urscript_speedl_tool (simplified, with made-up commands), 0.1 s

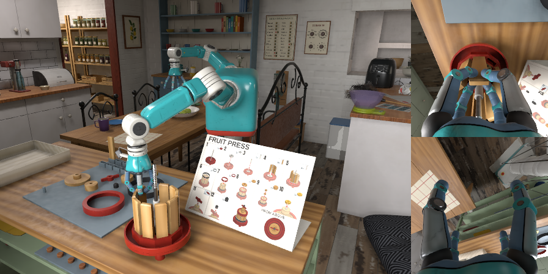R -189 314 1955, 0 100 0, -17 0 -99, 126, tips 0 -73 123, 72 0 123, 0 72 123, -72 0 123. L -209 472 886, 1 100 -1, -19 1 98, 14, tips 0 13 122, 13 0 123, 0 -15 122, -15 0 123. Base. Camera 632, 0 31 95, 100 0 0

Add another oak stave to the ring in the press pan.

right: speedl(in_tool([0.000, 0.000, 0.000, 0.00, 0.00, 0.00]), a=5)
right: rq_move(0)
right: set_thumb([0.000, 0.000, 0.000])
right: set_index([0.000, 0.000, 0.000])
right: set_middle([0.000, 0.000, 0.000])
right: set_ring([0.000, 0.000, 0.000])
left: speedl(in_tool([0.000, 0.000, 0.000, 0.00, 0.00, 0.00]), a=5)
left: rq_move(215)
left: set_thumb([0.000, 0.016, 0.002])
left: set_index([0.015, 0.000, 0.002])
left: set_middle([0.000, -0.016, 0.002])
left: set_ring([-0.016, 0.000, 0.002])
set_base([0.000, 0.000, 0.00])
